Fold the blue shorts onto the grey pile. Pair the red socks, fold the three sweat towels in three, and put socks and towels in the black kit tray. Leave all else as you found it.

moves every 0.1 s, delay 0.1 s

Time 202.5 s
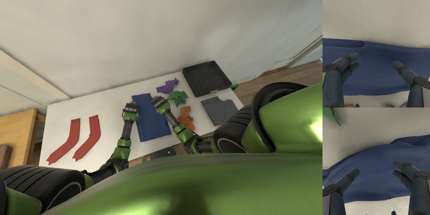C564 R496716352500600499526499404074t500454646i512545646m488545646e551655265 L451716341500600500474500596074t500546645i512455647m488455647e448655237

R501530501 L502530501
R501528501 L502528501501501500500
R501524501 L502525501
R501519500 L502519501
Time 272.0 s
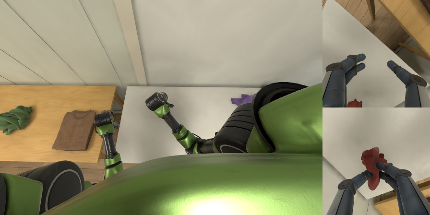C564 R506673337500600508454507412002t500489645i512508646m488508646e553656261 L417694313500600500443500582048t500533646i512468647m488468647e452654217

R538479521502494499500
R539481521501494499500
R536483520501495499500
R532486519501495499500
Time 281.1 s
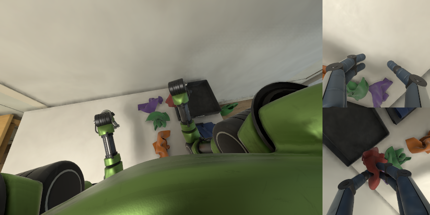C564 R530662351500599510465510407002t500489645i512507646m488508646e549655263 L417694312500600500443500582048t500533646i512468647m488468647e449654216

B493444491
B494447492
B494450493
B494454493
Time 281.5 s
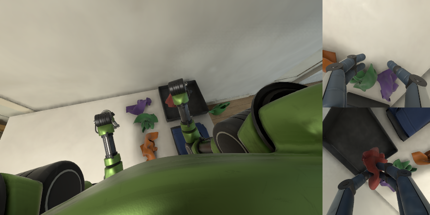C564 R530662352500599510465510407002t500489645i512507646m488508646e550655263 L417694313500600500443500582048t500533646i512468647m488468647e449654216

B495457493
B496461494
B496465495
B496470496
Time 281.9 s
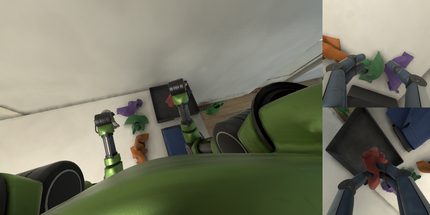C564 R530662352500599510465510407002t500489645i512507646m488508646e550655263 L417694313500600500443500582048t500533646i512468647m488468647e450654217

B497473496
B497478496
B498482497
B498487498
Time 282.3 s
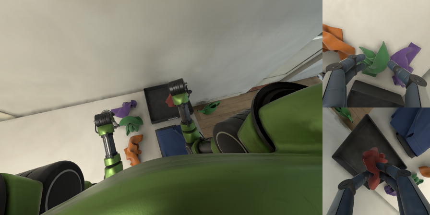C564 R530662351500599510465510407002t500489645i512507646m488508646e551655263 L417694313500600500443500582048t500533646i512468647m488468647e451654217

B499491499
hold
hold
hold
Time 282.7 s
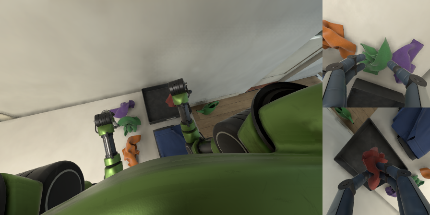C564 R530662352500599510465510407002t500489645i512507646m488508646e552655264 L417694313500600500443500582048t500533646i512468647m488468647e452654217

hold
hold
hold
hold
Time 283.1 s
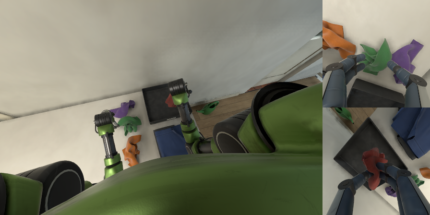C564 R530662352501599510465510407002t500489645i512507646m488508646e553655264 L417694313500600500443500582048t500533646i512468647m488468647e453654217

hold
hold
hold
hold
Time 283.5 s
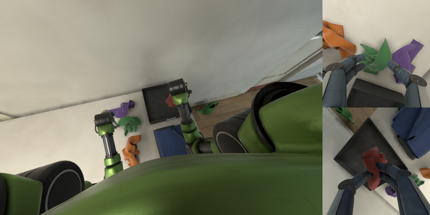C564 R530662352500599510465510407002t500489645i512507646m488508646e553655263 L417694313500600500443500582048t500533646i512468647m488468647e452654217

hold
hold
hold
hold
hold
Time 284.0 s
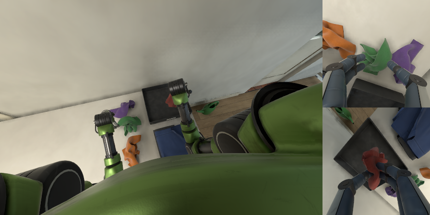C564 R530662352500599510465510407002t500489645i512507646m488508646e553655264 L417694313500600500443500582048t500533646i512468647m488468647e452654217

hold
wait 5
R503499507
R506500516
R510500527500499501500
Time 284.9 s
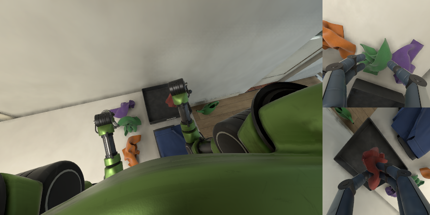C564 R530662352501599510465510407002t500489645i512507646m488508646e553655264 L417694313500600500443500582048t500533646i512468647m488468647e452654217

R513501535
R515502539500498501500
R515503540
R515503540500498501500
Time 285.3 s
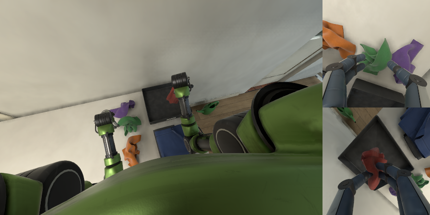C564 R534662363499600510466509406002t500489645i512507646m488508646e551655272 L417694313500600500443500582048t500533646i512468647m488468647e452654217

R514504540
R514506540500498501500
R513507540
R513508540500498500500
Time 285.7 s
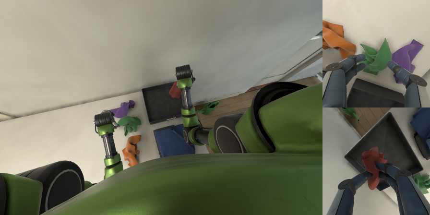C564 R539664378498600509468508406002t500489645i512507646m488508647e550653283 L417694312500600500443500582048t500533646i512468647m488468647e452654217

R512509540500498500500
R511512539500498500500
R510514538501497500500
R509518536501497500500
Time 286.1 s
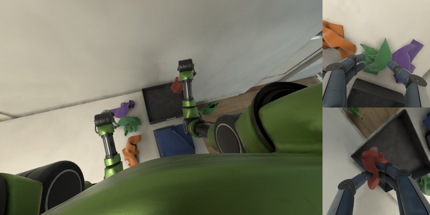C564 R543668392498600508470507405002t500489645i512507646m488508647e550649293 L417694312500600500443500582048t500533646i512468647m488468647e452654217

R508522534500497500500
R507527532500497500500
R506530529500497499500
R505534523
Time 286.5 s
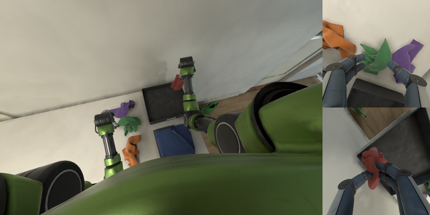C564 R546676405498600507474506404002t500489645i512507646m488508647e551646302 L417694312500600500443500582048t500533646i512468647m488468647e452654217

R503536515
R501536500501499500500
R500535485
R500533473
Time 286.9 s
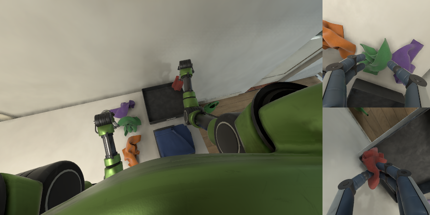C564 R547688411498600506476506403002t500489645i512507646m488508647e551644305 L417694312500600500443500582048t500533646i512468647m488468647e452654216

R499530468
R499529466502500500500
R499529466503500499500
R499529466504500499500
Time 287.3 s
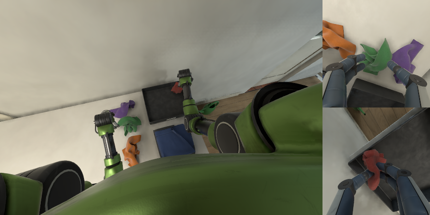C564 R547699402498600507476507403002t500489645i512507646m488508647e551649295 L417694312500600500443500582048t500533646i512468647m488468647e452654217

R499529466505500499500
R499528465505500498500
R499528465506500498500
R499528465506500498500
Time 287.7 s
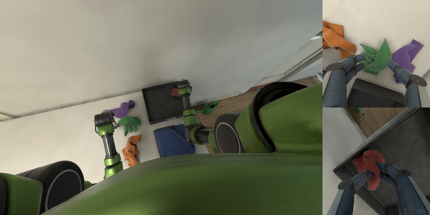C564 R547710390500599513476512404002t500489645i512507646m488508646e552653280 L417694312500600500443500582048t500533646i512468647m488468647e452654217

R500528465506500498500
R500526468506500498500i500483492
R499523472506500498500
R499518478505500498500
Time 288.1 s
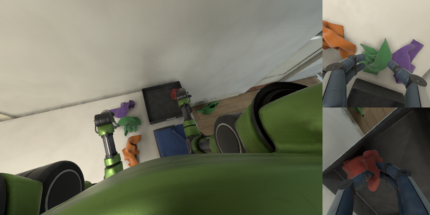C564 R547720379502598520476520405001t500489645i512507646m488508646e554655267 L417694313500600500443500582048t500533646i512468647m488468647e452654217

R499513483
R500507490
R500503495501500500500
hold
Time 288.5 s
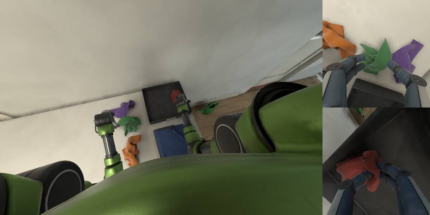C564 R546725373504597524477524406001t500489645i512507646m488508646e555656260 L417694313500600500443500582048t500533646i512468647m488468647e452654217

hold
R500499499
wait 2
R501501496501499500500
R502503493502499499500
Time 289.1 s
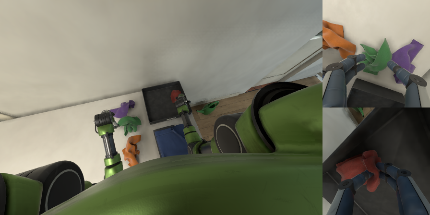C564 R546725373504597525477525406001t500489645i512507646m488508646e555655259 L417694313500600500443500582048t500533646i512468647m488468647e452654217

R504505488503499499500
R504507486504499498500
R505508483504498498500
R504508484504498498500
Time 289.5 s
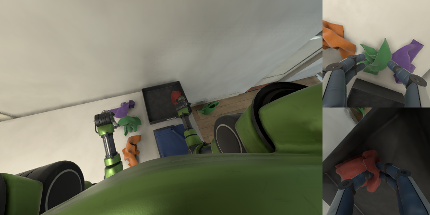C564 R548727369505596528478528407001t500489645i512507646m488508646e555655256 L417694313500600500443500582048t500533646i512468647m488468647e452654217

R504507487503498499500
R503505491
hold
R500500497501500500500
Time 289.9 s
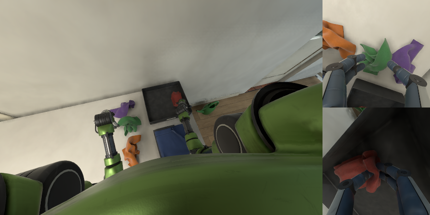C564 R549730365506595531481531407001t500489645i512507646m488508646e556655251 L417694313500600500443500582048t500533646i512468647m488468647e452654217

hold
R500499499
hold
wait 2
Rt500519490i500487494m500485493
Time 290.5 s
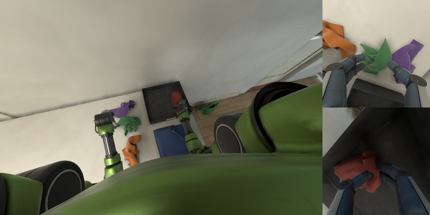C564 R549730365506595532481532407001t500489645i512507646m488508646e556655250 L417694313500600500443500582048t500533646i512468647m488468647e452654217

Rt500503496i500502498m500500498
Rt500485500i500519501m500518500
Rt500478501i500524501m500520501
Rt500477502i500523501m500523501
Rt500488500i500512500m500513500
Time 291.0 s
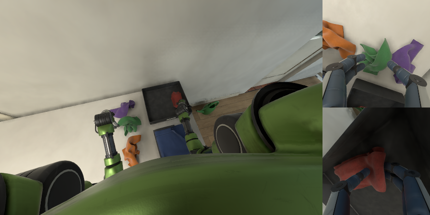C564 R549730365506595532481532407034t500473645i512525647m488524647e556655250 L417694313500600500443500582048t500533646i512468647m488468647e452654217

Rt500497500i500504500m500506500
hold
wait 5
R500500497
R500499496
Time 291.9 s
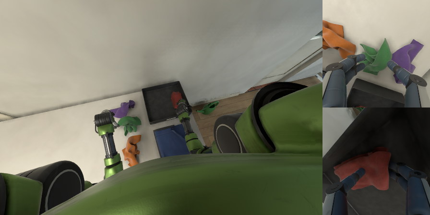C564 R549730365506595532481532407049t500467646i512533647m488533647e556655250 L417694313500600500443500582048t500533646i512468647m488468647e452654217

R499498495
R498494493499500500500
R498488491498500499500
R498478491495500500500
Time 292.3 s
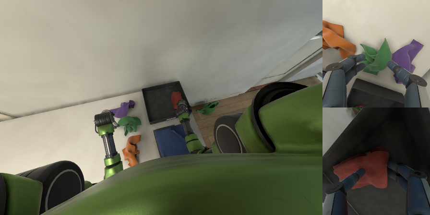C564 R548729363506595531481532407049t500467646i512533647m488533647e556655249 L417694313500600500443500582048t500533646i512468647m488468647e452654217

R498468494492501501500
R497461498490500503500
R496458500488500504500
R493459499488499504500
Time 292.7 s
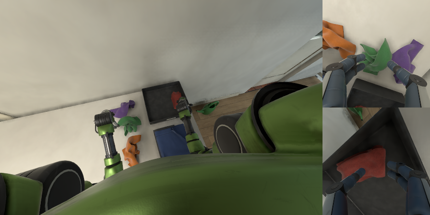C564 R548718361504597522480523405049t500467646i512532647m488533647e557655248 L417694313500600500443500582048t500533646i512468647m488468647e452654217

R488460497489499503500
R482464494491499502500
R475467493493499502500
R470472491494499501500
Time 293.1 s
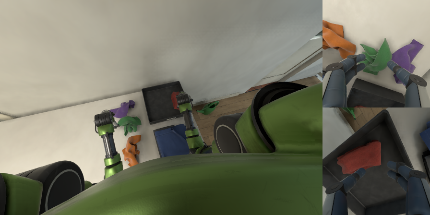C564 R543705360501599510480510402049t500467646i512532647m488533647e556655252 L417694313500600500443500582048t500533646i512468647m488468647e452654217

R467476491495498501500
R466480491
R468485491497498501500
R473489492
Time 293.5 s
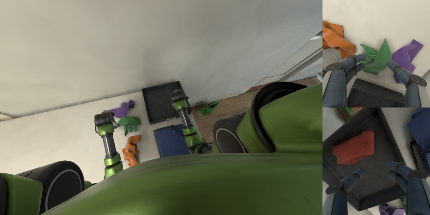C564 R531697357500600505482505402049t500467646i512532647m488533647e556655256 L417694313500600500443500582048t500533646i512468647m488468647e452654217

R479492494
R486495495
hold
hold
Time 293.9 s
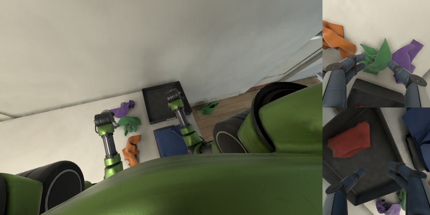C564 R524694355499600503483503401049t500467646i512532647m488533647e556655258 L417694313500600500443500582048t500533646i512468647m488468647e452654217

hold
B500501500
B498507500
B493519500
B489533500
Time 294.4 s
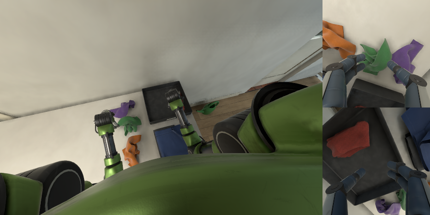C564 R524694355499600503483503401049t500467646i512532647m488533647e555655257 L417694312500600500443500582048t500533646i512468647m488468647e451654216

B485545500
B483553500
B481557500
B481556500
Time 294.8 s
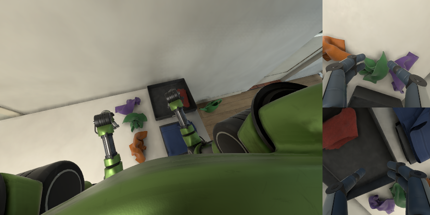C564 R523694354499600503483503402049t500467646i512532647m488533647e554655257 L416694312500600500443500582048t500533646i512468647m488468647e452654216

B482552500
B485545500
B489535500
B493523500
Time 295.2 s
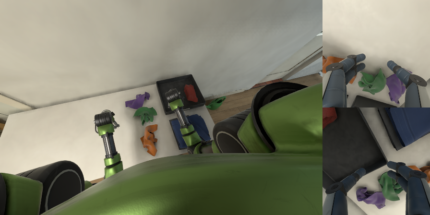C564 R525694355500600504483503402049t500467646i512532647m488533647e557655259 L418694313500600500443500582048t500533646i512468647m488468647e454654218

hold
hold
hold
hold
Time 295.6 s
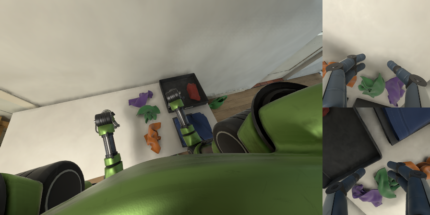C564 R525694355500600504483503402049t500467646i512532647m488533647e557655259 L418694313500600500443500582048t500533646i512468647m488468647e454654218

hold
hold
hold
hold
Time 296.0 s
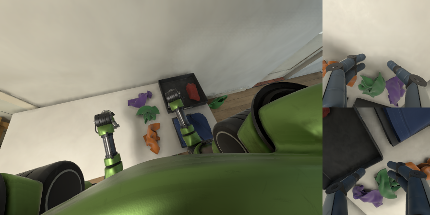C564 R524694355499600503483503402049t500467646i512532647m488533647e555655258 L417694312500600500443500582048t500533646i512468647m488468647e452654217

hold
hold
hold
hold
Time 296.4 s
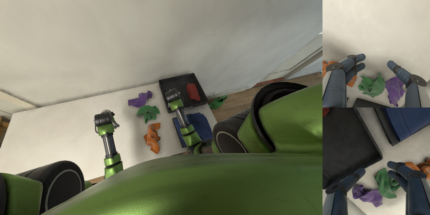C564 R524694355499600503483503402049t500467646i512532647m488533647e555655258 L417694313500600500443500582048t500533646i512468647m488468647e452654217

hold
R492499498500498500500t500505500i500495500m500495500 L507500504500501500500t500503500i500496500m500496500
R484500498499496500500 L515501511500503500500
R474502497499493500500t500505500i500495500m500494500 L526503520500505500500i500497500m500497500
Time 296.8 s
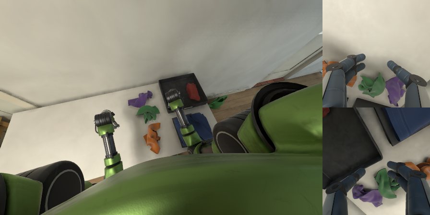C564 R524694355499600503484503401047t500468646i512532647m488532647e556655258 L418694313500600500444500583049t500534646i512467647m488467647e452654217

R468505497499491499500t500505499i500496499m500496499 L532506525500507500500
R465507497499489499500t500502500i500498500m500498500 L535509529500508500500
R465509497499489500500 L535513529501509500500
R467511497499489500500t500499500 L534516530501509500500
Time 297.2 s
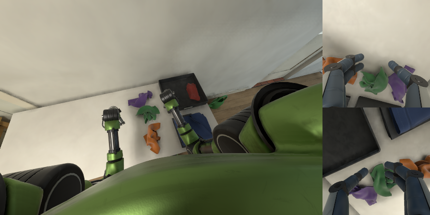C564 R513696354500600502493502400035t500474645i512526646m488526646e554655261 L427696321500600499450500587054t500536646i512465647m488465647e449655222

R470514498499489500500 L532518530501509499500
R473517499499489500500 L530520530500510499500
R476521500499489501500 L528523530500510499500
R480526502500490501500 L525527529500510500500
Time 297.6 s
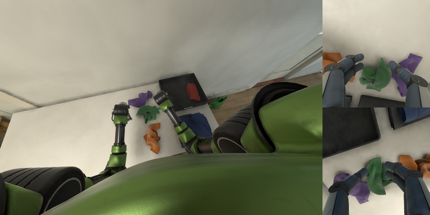C564 R502701353501600500507500400036t500473645i512526647m488526647e551655265 L439703332500600500460500592054t500536646i512465647m488465647e448655230

R484532502500491501500 L522530528501510500500
R488535501500492500500 L517530524501509500500
R492534501500494500500 L513529520501507499500
R495528501500495500500 L509523515501505499500
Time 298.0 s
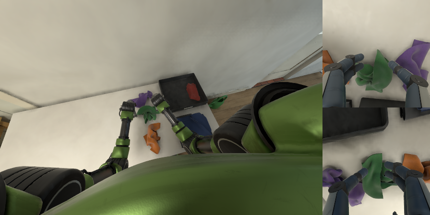C564 R496711354500600500518500402036t500473645i512526647m488526647e550655267 L447713342499600499471500596054t500536646i512465647m488465647e448655239

R497521500 L506517510501504500500
R499512500 L503509505
R500505499
hold
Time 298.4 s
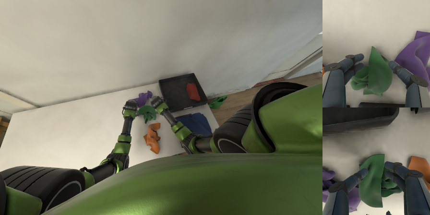C564 R494720354501600499523499403036t500473645i512526647m488526647e549655268 L449720347500600500477500597054t500536646i512465647m488465647e449655244

hold
hold
hold
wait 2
L499500499
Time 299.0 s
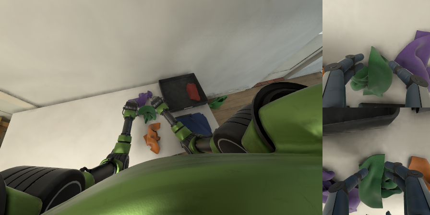C564 R494720355501600500523500403036t500473645i512526647m488526647e549655268 L449720347500600500477500597054t500536646i512465647m488465647e449655244

hold
hold
R500500499 L500499499
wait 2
R500503500 L500503499
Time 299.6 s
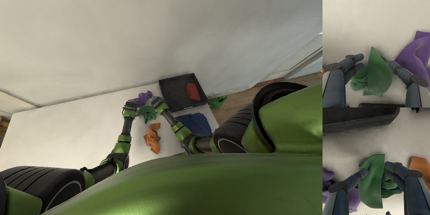C564 R494720355501600500523500403036t500473645i512526647m488526647e549655268 L449720347500600500477500597054t500536646i512465647m488465647e449655244

R500507501 L500507499
R500512501 L500513499
R501515502501499501500 L500516500500500499500
R501517502 L501518500
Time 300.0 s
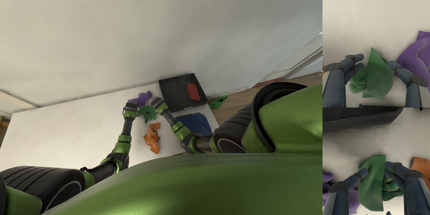C564 R494723355500600500523500403036t500473645i512526647m488526647e548655269 L449723347500600500477500597054t500536646i512465647m488465647e449655244

R501518502 L501518499
R500518502500500500500 L501519499
R500518502 L500519499500501500500
R500514501 L500515499
